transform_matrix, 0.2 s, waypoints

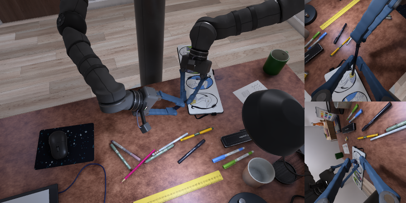R 536 178 123, -35 76 -55, 27 -48 -83, 30. L 473 214 90, 50 -11 -86, -41 -90 -13, 8. Camera 979 165 772, -57 -9 -82, -15 99 -1
right matrix: 0.896 0.273 -0.351 0.536 0.443 -0.483 0.755 0.178 0.036 -0.832 -0.554 0.123; gripper: 0.030
left matrix: 0.763 -0.411 0.498 0.473 -0.417 -0.903 -0.106 0.214 0.493 -0.127 -0.860 0.090; gripper: 0.008

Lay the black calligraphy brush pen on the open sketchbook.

right matrix: 0.895 0.273 -0.352 0.537 0.445 -0.483 0.755 0.178 0.036 -0.832 -0.553 0.123
left matrix: 0.764 -0.411 0.498 0.473 -0.417 -0.903 -0.106 0.215 0.493 -0.127 -0.861 0.090; gripper: 0.000
